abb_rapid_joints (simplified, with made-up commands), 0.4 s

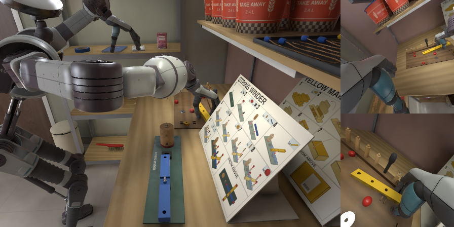R joints -47 114 67 107 57 -59 67, 773 -397 929, 1 0 -100, 97 -24 1, 44, tips 21 26 153, 30 90 155, 6 91 155. L joints 147 38 -82 135 86 -97 96, 508 15 1203, 0 0 -100, -100 0 0, 119, tips 21 14 152, 30 -130 154, 6 -130 154. Torso joints 403. Camera 270 -1134 1406, 35 81 -47, 91 -41 -2
T_ROB_R: MoveAbsJ [-47.2,113.6,67.4,107.1,57.3,-58.7,66.5], v10, fine, tool0;
T_ROB_R: g_MoveTo 44.4;
T_ROB_R: Set_thumb [21.1,25.6,153.1];
T_ROB_R: Set_index [30.3,90.3,155.0];
T_ROB_R: Set_middle [5.7,90.5,154.7];
T_ROB_L: MoveAbsJ [146.9,37.7,-81.6,134.6,86.0,-97.1,96.1], v10, fine, tool0;
T_ROB_L: g_MoveTo 119.0;
T_ROB_L: Set_thumb [21.5,13.6,151.9];
T_ROB_L: Set_index [29.9,-129.6,153.6];
T_ROB_L: Set_middle [5.8,-130.1,154.5];
Set_torso [402.9];

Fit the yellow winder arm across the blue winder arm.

T_ROB_R: MoveAbsJ [-47.2,113.6,67.3,107.1,57.3,-58.7,66.5], v10, fine, tool0;
T_ROB_R: g_MoveTo 30.3;
T_ROB_R: Set_thumb [21.3,32.2,153.0];
T_ROB_R: Set_index [29.5,80.2,154.8];
T_ROB_R: Set_middle [5.7,82.7,154.6];
